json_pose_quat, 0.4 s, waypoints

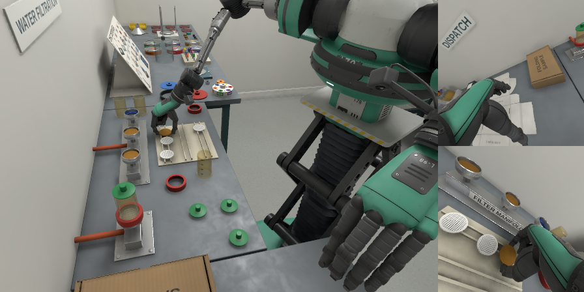R 385 -459 22, 1 -1 -100, 90 -43 2, 27, tips 15 16 124, 15 73 125, 6 43 70, -10 40 62, -21 40 56. L 440 270 287, 1 0 -100, -100 0 -1, 96, tips 15 12 123, 21 -106 124, 4 -106 125, -13 -107 122, -28 -104 102. Camera 714 330 585, -48 -64 -60, -82 57 3
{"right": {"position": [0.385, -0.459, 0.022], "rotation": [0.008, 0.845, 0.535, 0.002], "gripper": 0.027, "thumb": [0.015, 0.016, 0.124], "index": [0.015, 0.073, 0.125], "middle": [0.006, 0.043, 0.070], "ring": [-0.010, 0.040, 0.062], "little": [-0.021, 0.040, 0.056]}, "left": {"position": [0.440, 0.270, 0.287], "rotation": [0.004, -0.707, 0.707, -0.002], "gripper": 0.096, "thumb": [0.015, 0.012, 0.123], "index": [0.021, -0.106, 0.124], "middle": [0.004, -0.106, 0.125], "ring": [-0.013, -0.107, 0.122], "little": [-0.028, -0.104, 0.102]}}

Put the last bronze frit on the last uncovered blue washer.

{"right": {"position": [0.385, -0.459, 0.025], "gripper": 0.012, "thumb": [0.015, 0.021, 0.124], "index": [0.016, 0.068, 0.125], "middle": [0.006, 0.043, 0.069], "ring": [-0.010, 0.041, 0.061]}}
